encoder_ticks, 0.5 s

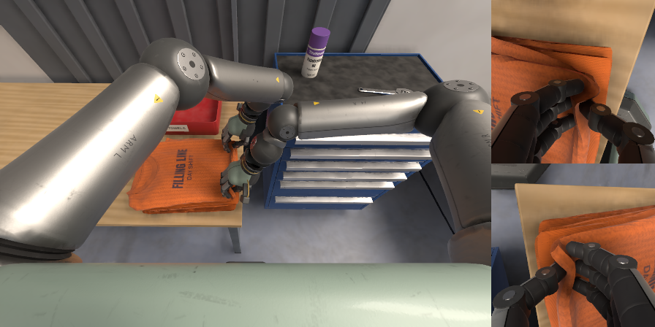R joints 82 26 -102 115 -53 -10 80, 403 50 892, -2 43 -90, -5 90 43, 5, tips 0 -15 145, 23 2 146, 0 7 147, -23 3 146. L joints 97 -19 -140 53 -77 29 -111, 584 59 890, -3 42 -91, 4 -90 -42, 5, tips 0 15 144, 23 2 144, 0 -8 148, -23 -1 146. Torso joints 767. Base. Head 0 57. Camera 125 -1 1480, 54 0 -84, 0 -100 0
2982,2340,891,3351,1441,1939,2958,5,0,-15,145,23,2,146,0,7,147,-23,3,146,3150,1837,460,2650,1176,2373,790,5,0,15,144,23,2,144,0,-8,148,-23,-1,146,767,0,0,2048,2048,2700

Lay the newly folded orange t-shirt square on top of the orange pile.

2982,2348,890,3353,1442,1941,2952,0,0,-1,139,23,-3,144,0,-3,143,-23,-2,144,3142,1826,454,2631,1173,2382,788,0,0,3,139,23,2,143,0,3,143,-23,4,143,767,0,0,2048,2048,2700
